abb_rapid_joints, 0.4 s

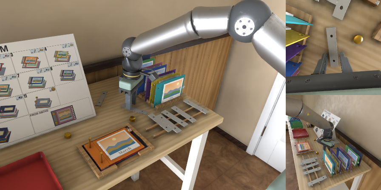R joints -25 53 -5 68 5 59 -9, 647 241 23, 0 0 -100, -46 89 0, 30. Torso joints 450. Camera 51 685 536, 65 -54 -53, -61 -79 6
MoveAbsJ [-24.6,52.8,-5.4,68.4,5.0,59.1,-8.8], vmax, fine, tool0;
g_MoveTo 30.1;
Set_torso [449.5];

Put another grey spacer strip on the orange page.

MoveAbsJ [-24.5,53.6,-5.3,68.8,5.1,57.9,-8.9], vmax, fine, tool0;
